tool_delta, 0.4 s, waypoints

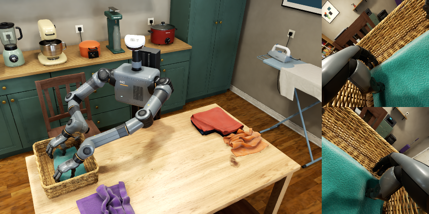R -592 1122 1227, -13 99 -5, -88 -14 -46, 52, tips 18 11 124, 27 81 125, 6 79 125, -15 78 121. L -489 1120 1040, -17 98 -10, 87 19 46, 53, tips 16 -11 123, 27 -81 124, 6 -80 124, -15 -76 121. Base. Camera 1915, 2 53 85, 100 -3 0

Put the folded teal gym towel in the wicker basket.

R500507497500500500502t499500500i500501499m500502500r499503499 L501493499500500500499t501499500i500499501m500499500r499495500 B500500500
